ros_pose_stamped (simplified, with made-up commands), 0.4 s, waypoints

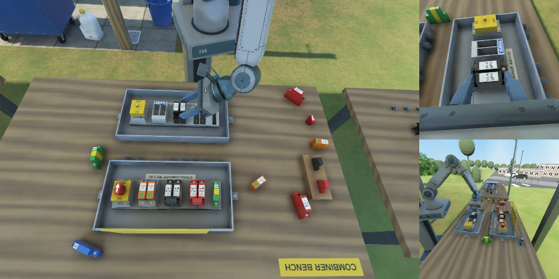R 475 -224 64, -24 -73 -64, -95 31 0, 51. Base. Camera 862 -293 606, -42 18 -89, 31 95 5
pose: {position: {x: 0.4746, y: -0.2241, z: 0.0641}, orientation: {x: 0.530, y: -0.735, z: 0.249, w: 0.342}}
gripper: {position: 0.0509}
base: {forward: 0.0000, left: 0.0000, turn_left: 0.000}

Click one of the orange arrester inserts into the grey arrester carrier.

pose: {position: {x: 0.4871, y: -0.2089, z: 0.0893}, orientation: {x: 0.540, y: -0.728, z: 0.253, w: 0.338}}
base: {forward: -0.0001, left: 0.0000, turn_left: 0.000}
